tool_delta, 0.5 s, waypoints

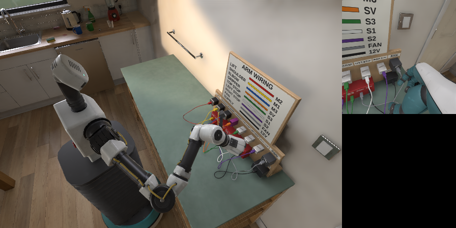R 260 762 503, 16 90 40, 93 -1 -36, 25, tips 15 19 125, 15 75 125, 7 43 74, -10 40 66, -21 39 59. Base. Camera 1039, -5 72 69, 100 6 0

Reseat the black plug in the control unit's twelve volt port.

R502500531495517541475t500517498i501484498m500500499r500500499l500500500 B500500500
